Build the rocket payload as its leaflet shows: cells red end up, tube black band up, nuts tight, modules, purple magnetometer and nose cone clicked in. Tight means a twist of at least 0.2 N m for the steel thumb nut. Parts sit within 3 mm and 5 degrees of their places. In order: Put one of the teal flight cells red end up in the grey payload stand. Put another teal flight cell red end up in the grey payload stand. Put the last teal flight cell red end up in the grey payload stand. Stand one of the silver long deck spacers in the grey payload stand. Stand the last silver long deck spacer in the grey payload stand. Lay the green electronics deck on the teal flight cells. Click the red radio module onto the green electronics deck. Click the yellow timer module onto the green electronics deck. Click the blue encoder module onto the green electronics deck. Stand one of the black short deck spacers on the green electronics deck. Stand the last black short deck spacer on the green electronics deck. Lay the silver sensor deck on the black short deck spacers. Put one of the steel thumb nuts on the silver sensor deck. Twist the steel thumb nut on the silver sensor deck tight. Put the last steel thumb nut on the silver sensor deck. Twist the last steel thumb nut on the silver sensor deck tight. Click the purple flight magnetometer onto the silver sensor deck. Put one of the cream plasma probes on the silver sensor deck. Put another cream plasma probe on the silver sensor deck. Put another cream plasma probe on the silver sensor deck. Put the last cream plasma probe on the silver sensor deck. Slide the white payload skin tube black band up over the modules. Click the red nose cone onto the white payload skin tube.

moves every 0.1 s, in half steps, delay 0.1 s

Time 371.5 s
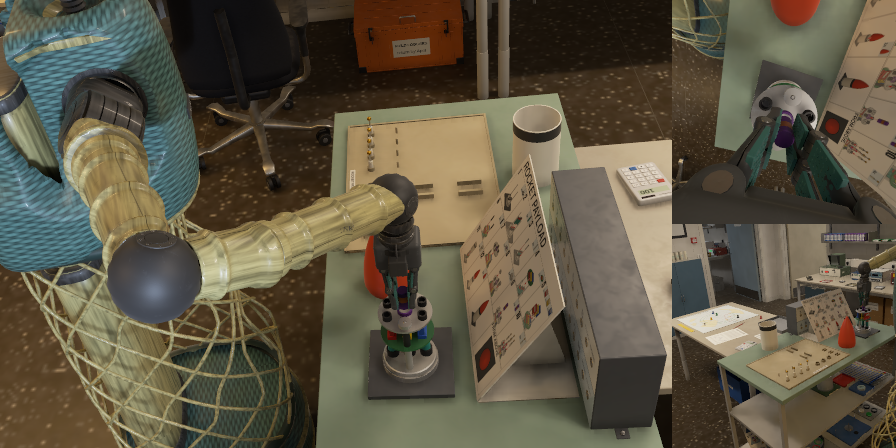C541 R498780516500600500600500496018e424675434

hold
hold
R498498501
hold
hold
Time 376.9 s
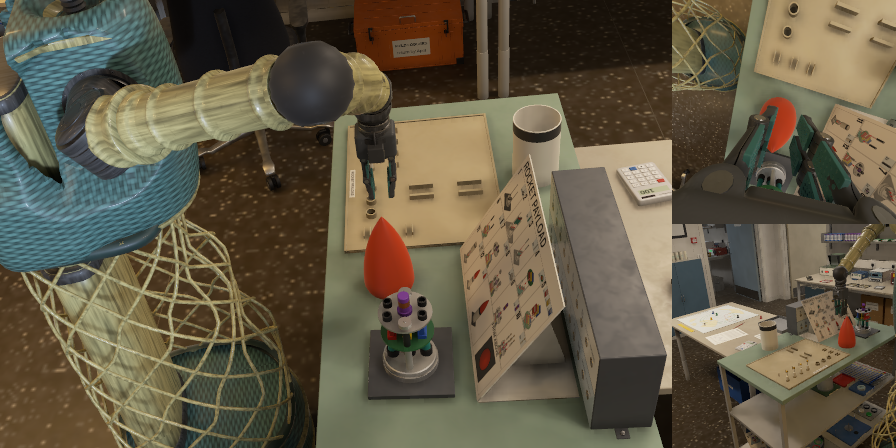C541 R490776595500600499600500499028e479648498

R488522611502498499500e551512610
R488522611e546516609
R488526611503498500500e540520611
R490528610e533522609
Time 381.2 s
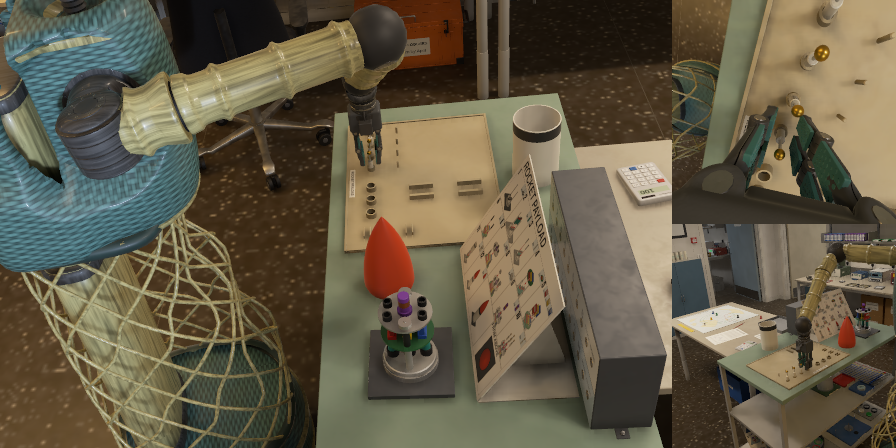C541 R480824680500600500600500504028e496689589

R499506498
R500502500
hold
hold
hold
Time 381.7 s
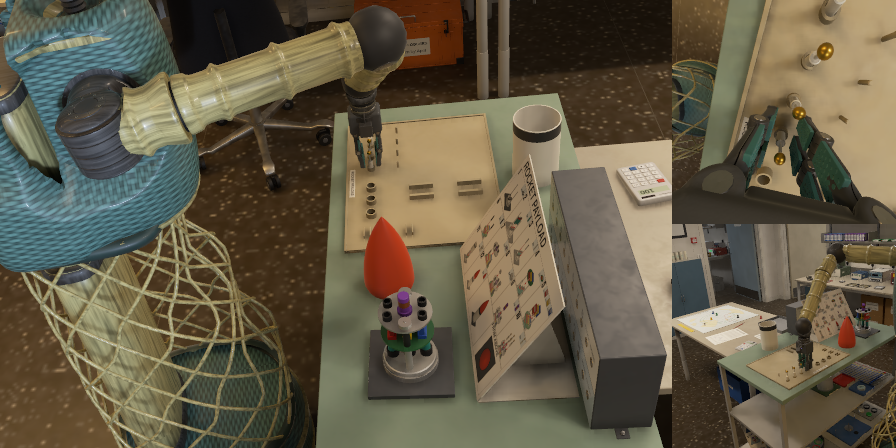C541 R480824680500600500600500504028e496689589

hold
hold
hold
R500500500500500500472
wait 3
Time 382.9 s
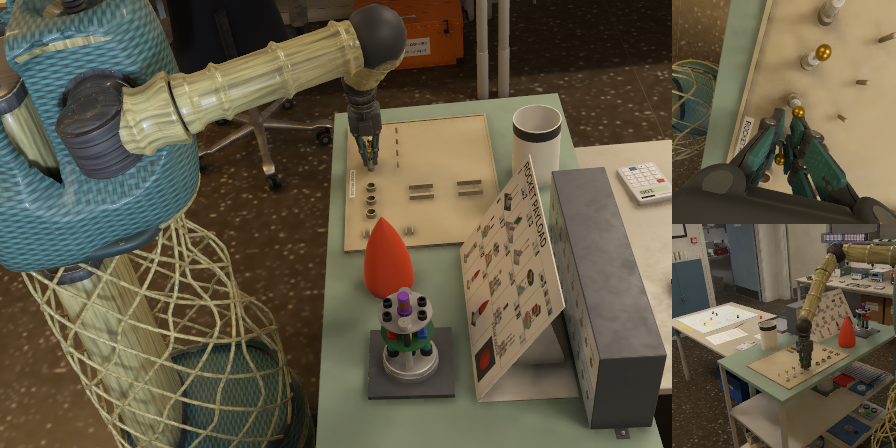C541 R480821680500600500600500504011e495686589

R499416498
R500412490501498502500
R501422479500496500500e500446462
R504430451498494501500e504448438
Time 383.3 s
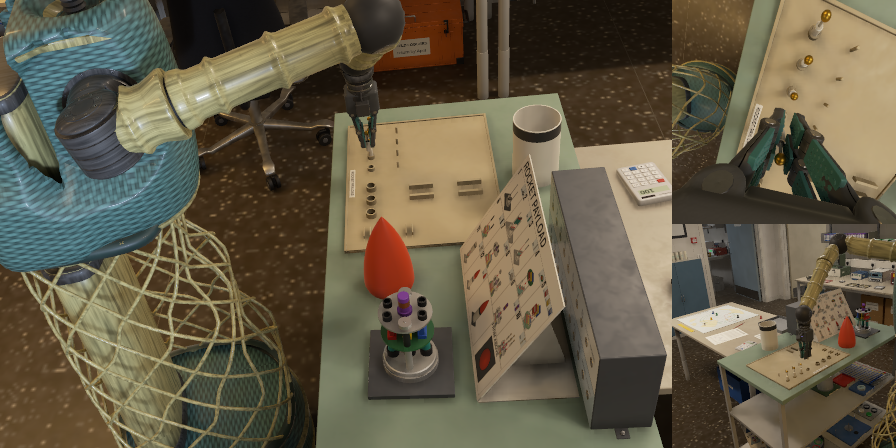C541 R480804678501600500600499505011e496674582

R505438422498492501500e505446419
R505444407500492503500e504448405
R503450401498492501500e500452400
R505456399498490501500e496456398
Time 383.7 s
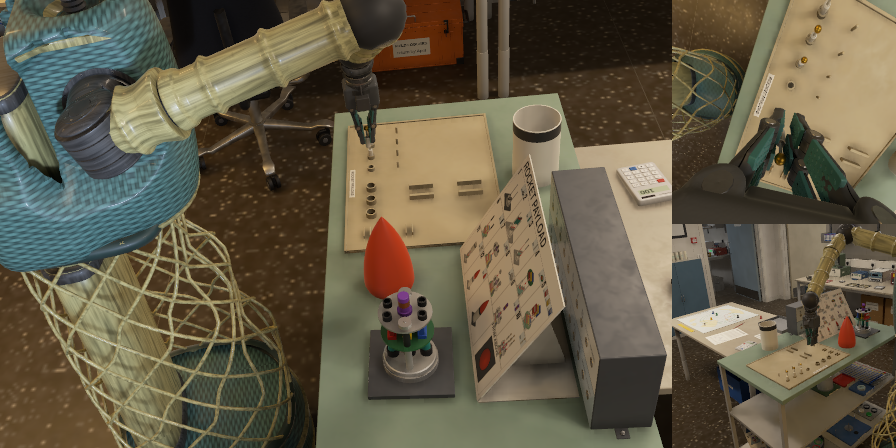C541 R481790656500600500599500512011e496663562

R505462397498490501500e492460397
R506466395498490501500e488464395
R505468394498490501500e484468396
R505468394498490501500e480472391
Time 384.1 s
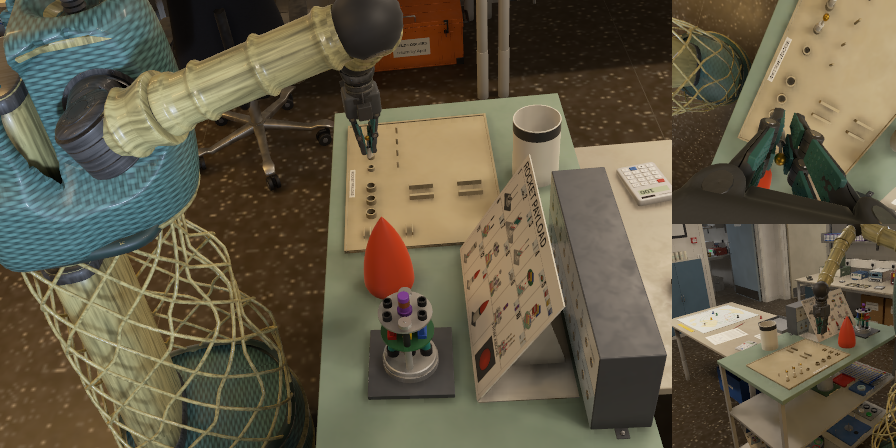C541 R483783637500600501598500519011e493655540

R505470394498490501500e474474390
R505472394498490501500e469478390
R506474391498488501500e463482386
R506474391498488501500e458486385
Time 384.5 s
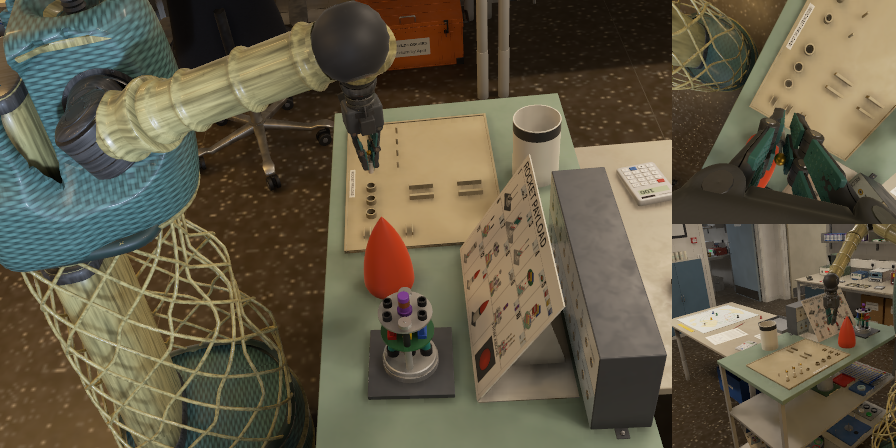C541 R484777614500600501596500527011e486650515

R506476391497490500500e452490385
R505478394499490498500e446494387
R505480394498488501500e441498386
R506480391498488501500e433504387
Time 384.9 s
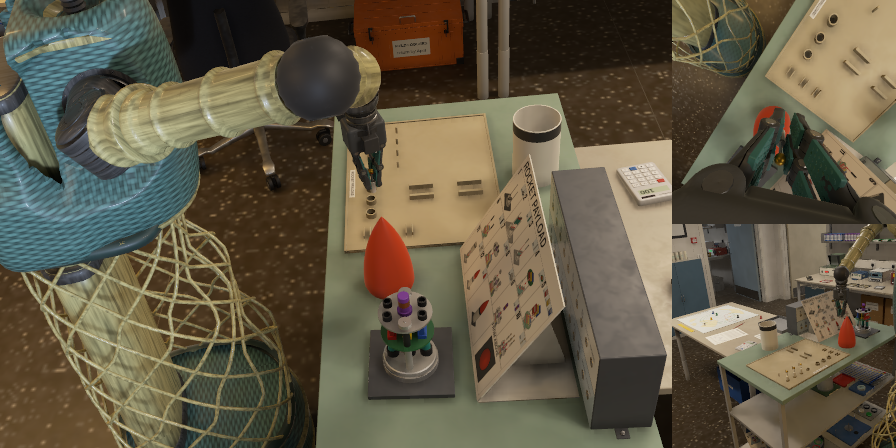C541 R485772590500600501594500535011e475648489

R506482391498490501500e426508387
R506482391497490500500e423512393
R506484391497490500500e418522394
R506486391498490501500e412530396
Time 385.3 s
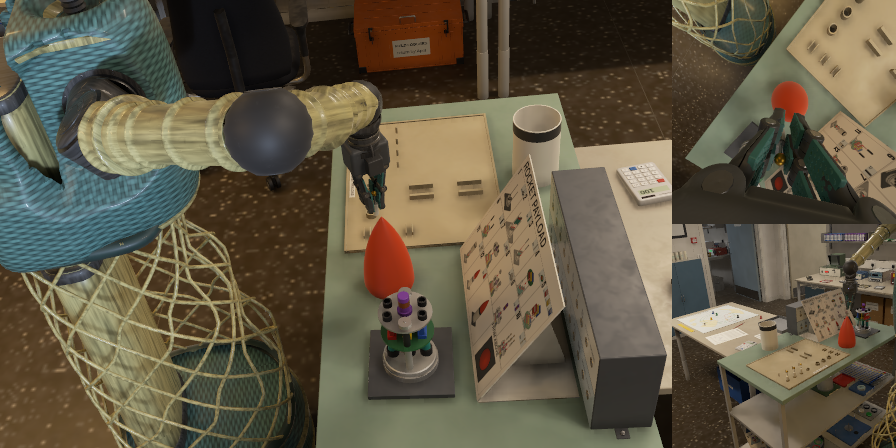C541 R486768567500600501591500542011e457652465

R506490391498490501500e408538400
R507492390497490500500e406548406
R507494390497490500500
R506500391497492500500
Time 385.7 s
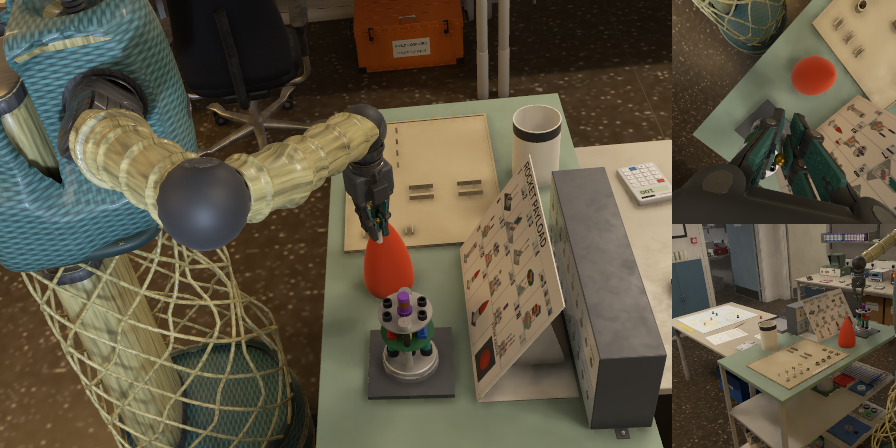C541 R488766543500600501587499549011e436662444

R505506397497492500500
R504518415497492500500e430570451
R504532441e459556471
R504546469
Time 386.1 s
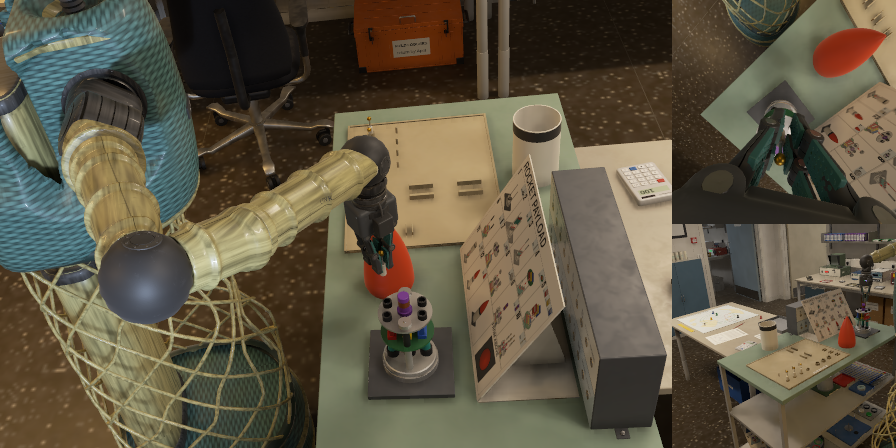C541 R488769525500600501585499553011e420677432

R503554490
R500544500498498501500
R498528501
R498516501
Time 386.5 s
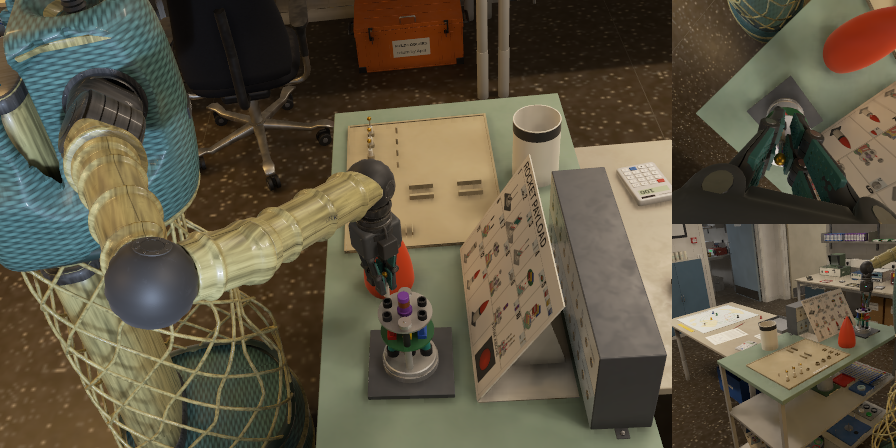C541 R489779523499600500584501554011e423677433

R498510501
hold
hold
hold
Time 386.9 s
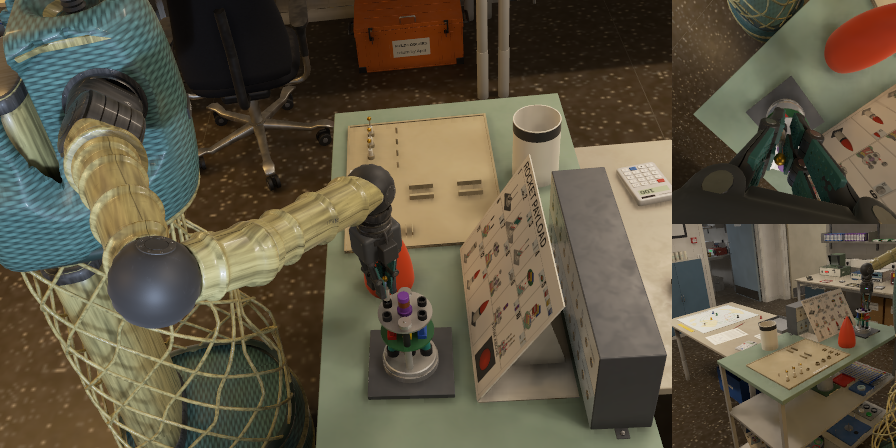C541 R489780523499600500584500554011e423677433

hold
R500500500
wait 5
R500498503
hold
hold
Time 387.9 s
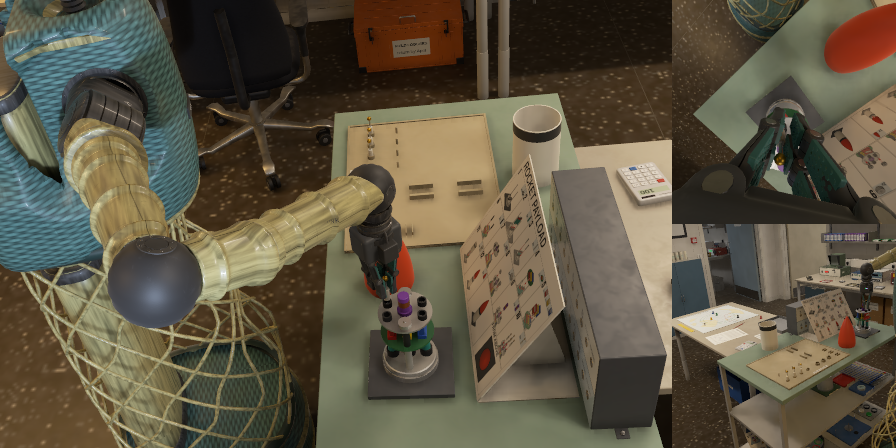C541 R489780524499600500584500554011e423677433

hold
R498500501
R497502502
R497506502499502498500
R500508503
R501510502500500500500
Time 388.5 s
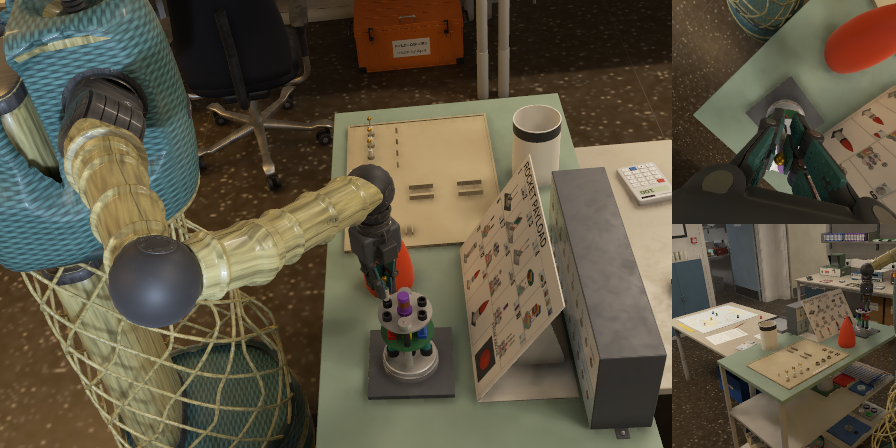C541 R488781524500600500585500553011e424677434

R500510500
R500512500
R500500500
hold
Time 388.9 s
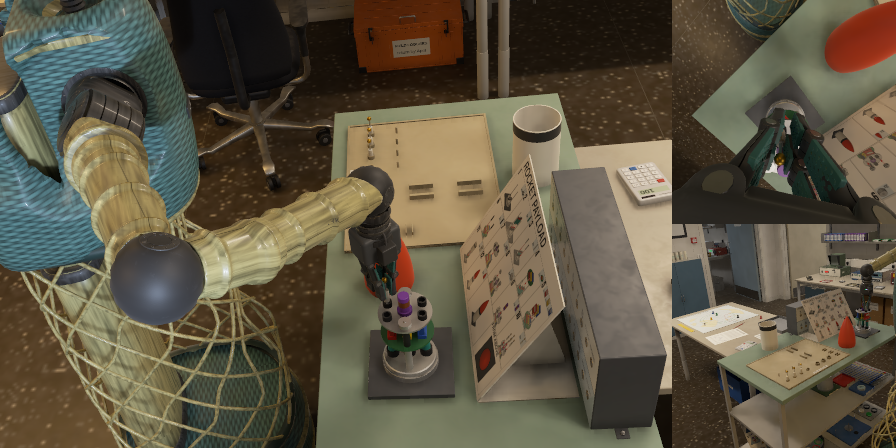C541 R488781524500600499585500553011e424676434

hold
hold
hold
hold
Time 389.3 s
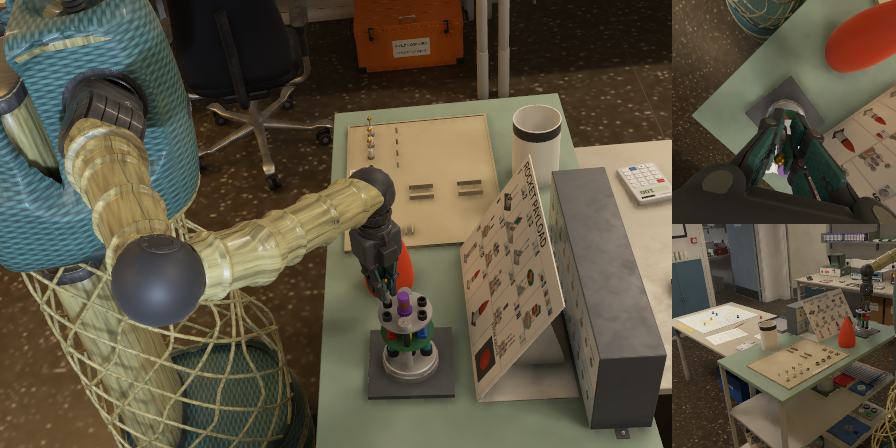C541 R488782524500600500585500553011e424676434

R500502503
R498506501
R498506501
hold
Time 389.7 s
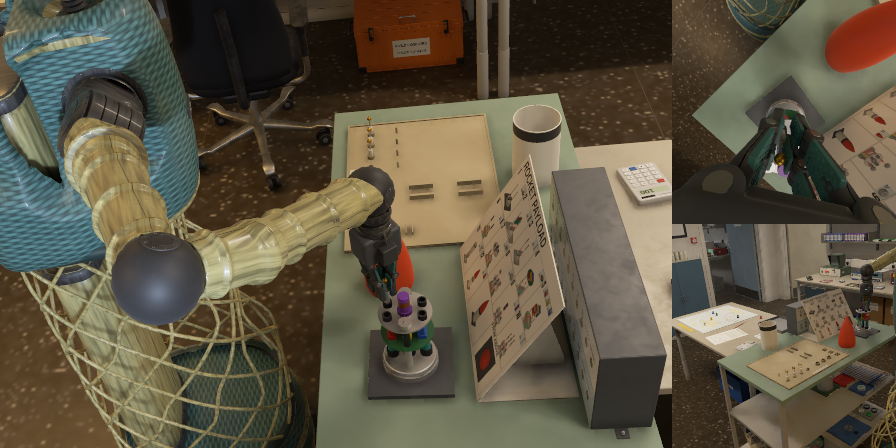C541 R488782524500600500585500553011e425676434

hold
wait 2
R500500503
R500502503
R500506503
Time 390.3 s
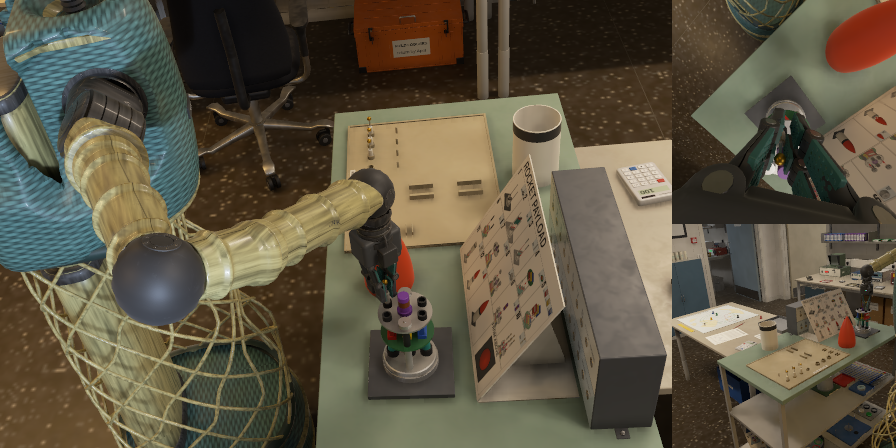C541 R489783524500600500585500553011e425676434

R500508503
R498508501
R498510501
hold
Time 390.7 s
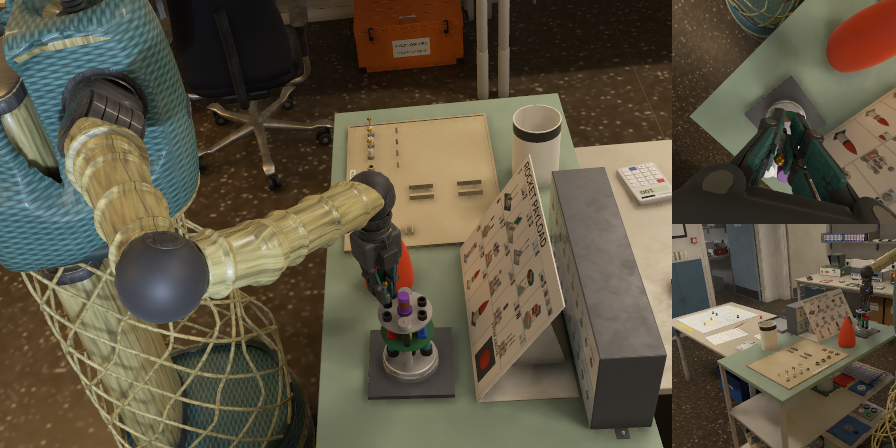C541 R488784524500600500585500553011e426676434

R498500501
hold
hold
R500500503
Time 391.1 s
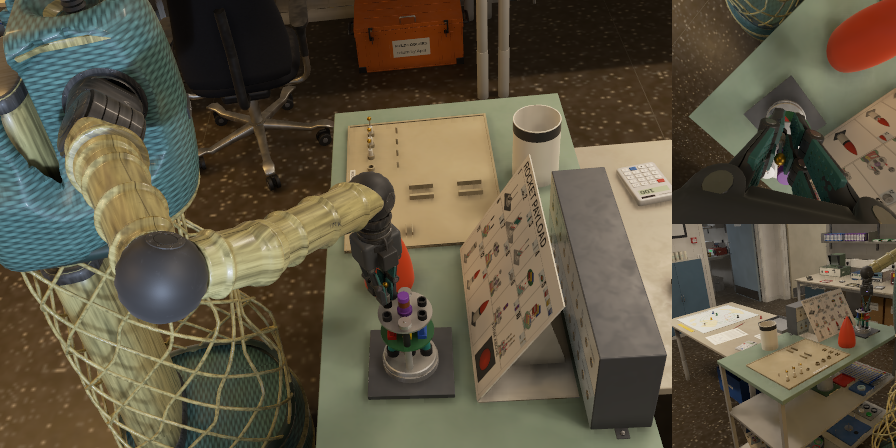C541 R488784524500600500585500553011e426676434

hold
hold
R500500503500500500510
hold
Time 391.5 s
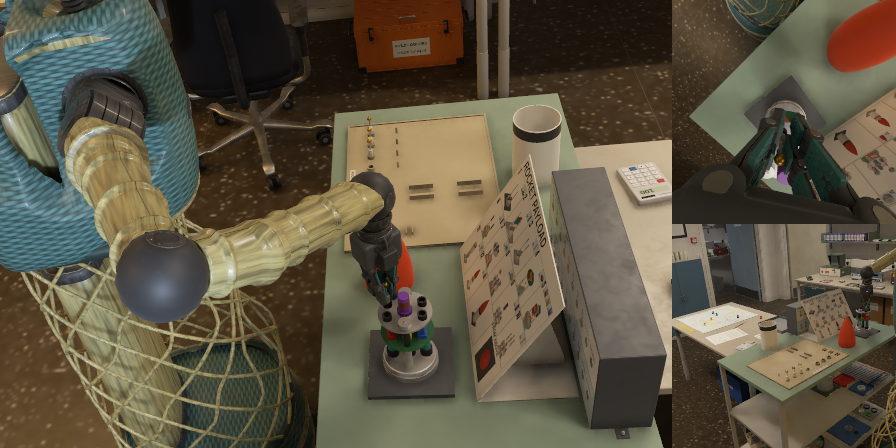C541 R488784524500600499585500553011e426676435

hold
R498498501
hold
hold
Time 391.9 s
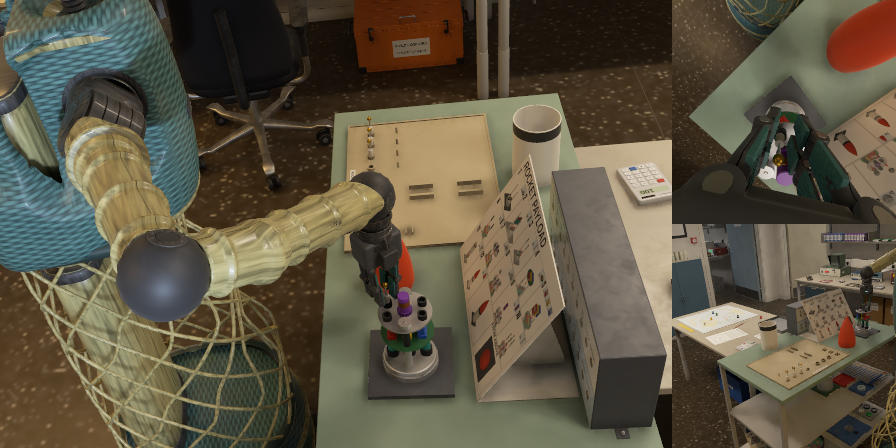C541 R488785524500600500585500553021e426676435

hold
R501486502
R501468502
R498440501
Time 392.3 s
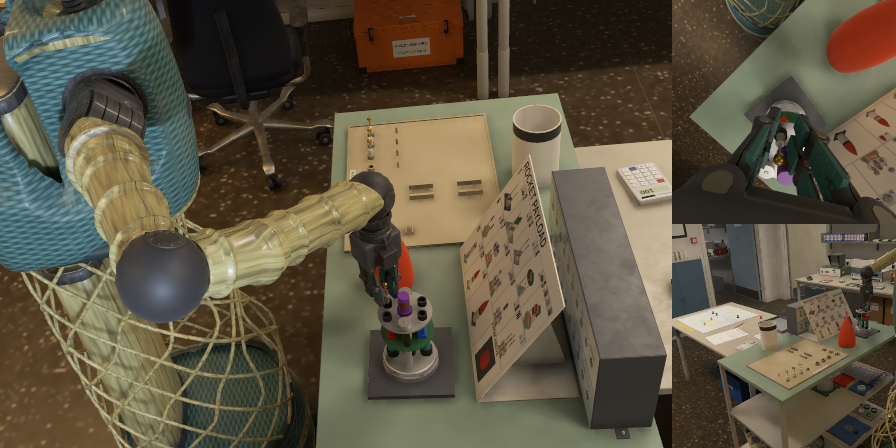C541 R489782524500600500585500553021e424676434

R498422501
R499426506e476500489
R500444513500502500500e490492497
R500464538500504500500e526462520
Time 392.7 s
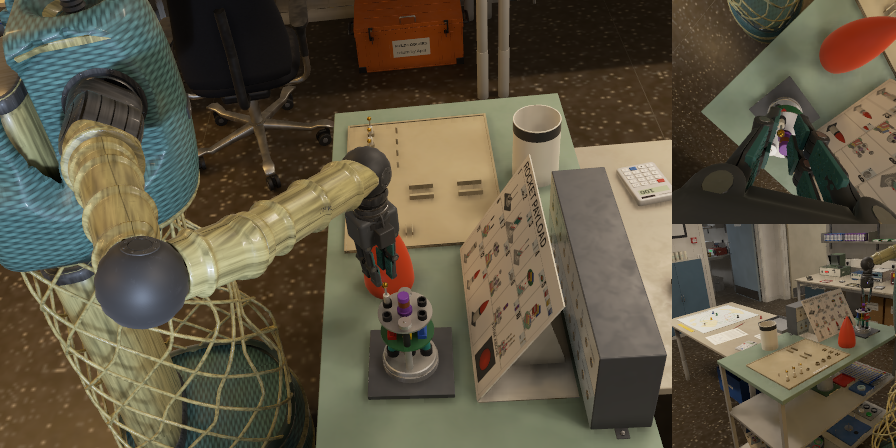C541 R488767525501600500585499553021e419675432

R498478568498508501500e562434543
R496492595498510501500
R496500608500512500500
R494506612500514500500e600436587
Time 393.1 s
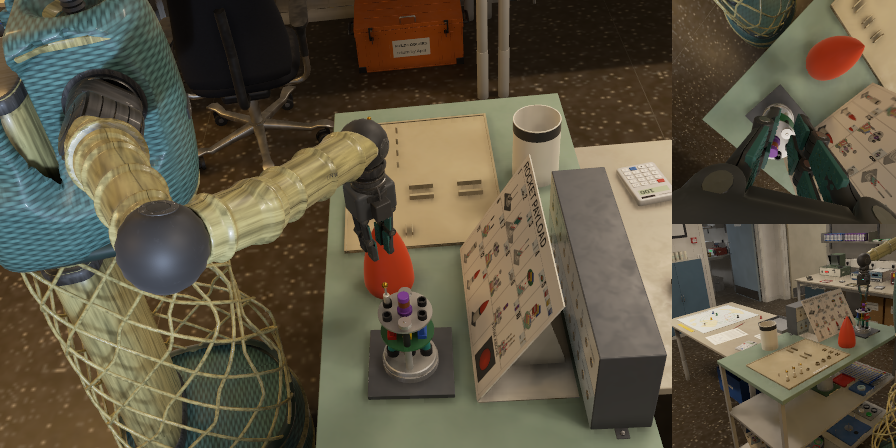C541 R488764540500600499588500548021e437659445

R494510609503514500500e595450591
R496516608503514500500e594464594
R496518608503514500500e591470599
R494518609503514500500e585476604
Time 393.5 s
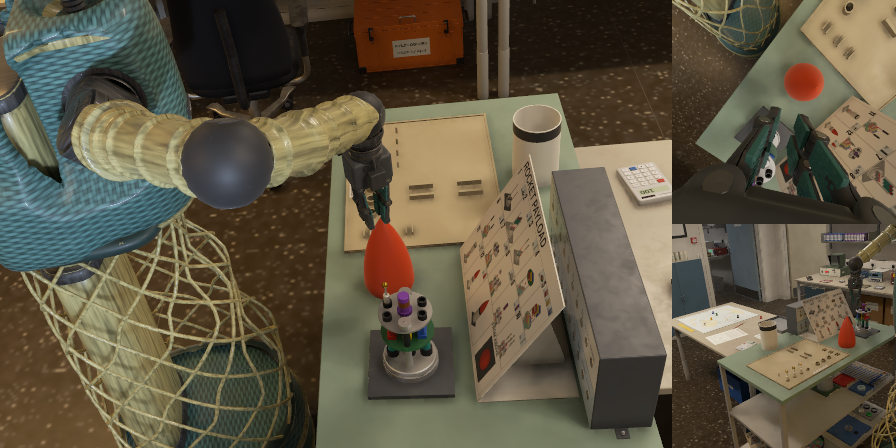C541 R487767566500600499593500537021e458650466

R494518609502516499500e579482606
R494520609502516499500e576490608
R496522608502516499500e571496609
R498524606503516500500e564502610
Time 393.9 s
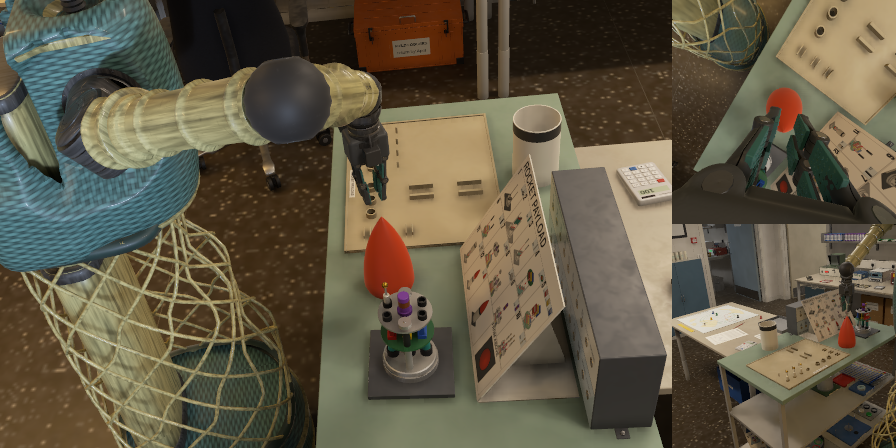C541 R486771586500600499596500528021e474646491

R496524608503516500500e557506611
R496524608502516499500e553510611
R496526608502516499500e547514611
R496528608502516499500e541518610
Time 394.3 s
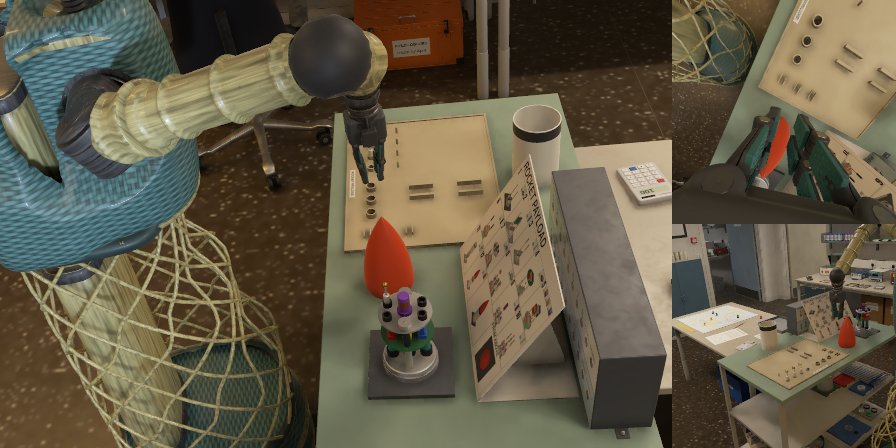C541 R485776609500600499599500516021e486648515

R496528605502516499500e534520608
R498526606502516499500e529522607
R496528608503516500500e524526608
R495532606503516500500e520528606
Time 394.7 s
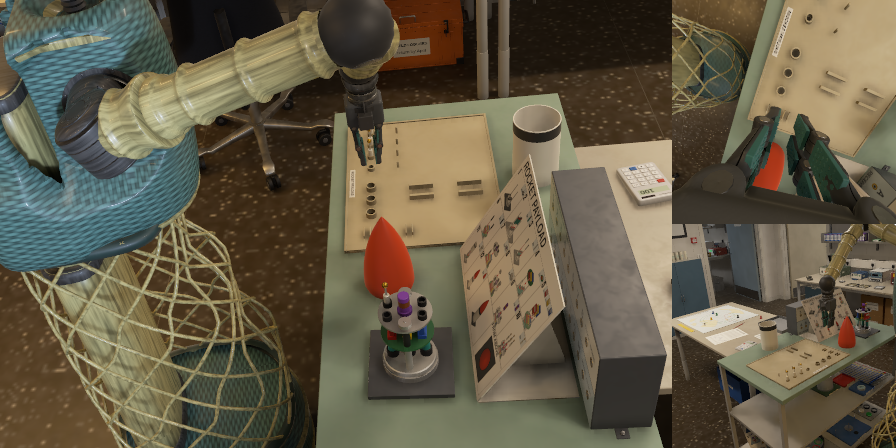C541 R484782632500600499600500504021e493653539

R496532605502516499500e516532604
R496532605502516499500e511536601
R496534605502514499500e505536600
R496536605502514499500e503540600
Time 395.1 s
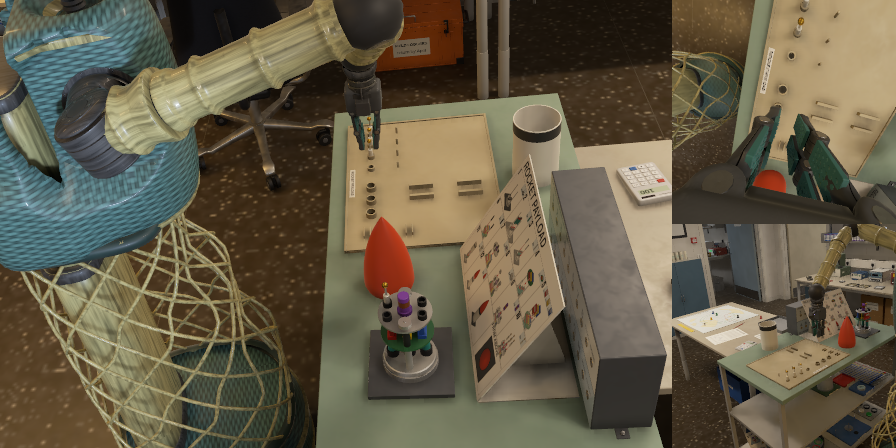C541 R483789654500600499600500492021e495660562

R498536604502514499500e499542598
R498540601502514499500e496548592
R496544598502512499500e492550590
R499542585502510499500e491548579
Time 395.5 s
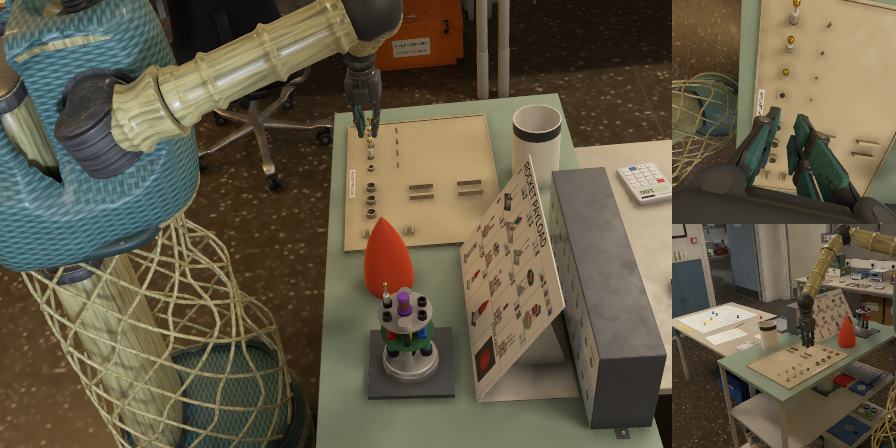C541 R482798679499600499598500482021e494670582

R498540568502510499500e490540564
R499532544e492528542
R500524523502504499500e496520524
R500516510e499514511
